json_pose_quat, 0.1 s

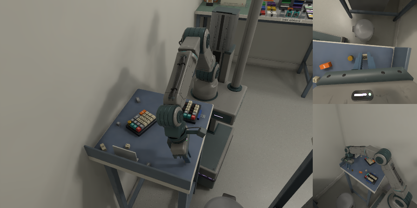R 623 129 884, -10 30 -95, 95 31 -1, 14. Base. Camera 1063 278 1563, -63 -40 -66, -50 87 -4
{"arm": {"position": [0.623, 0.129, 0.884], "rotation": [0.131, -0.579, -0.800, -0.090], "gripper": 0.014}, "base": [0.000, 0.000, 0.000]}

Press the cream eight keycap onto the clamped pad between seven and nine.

{"arm": {"position": [0.612, 0.125, 0.920], "rotation": [0.126, -0.583, -0.798, -0.091], "gripper": 0.000}}
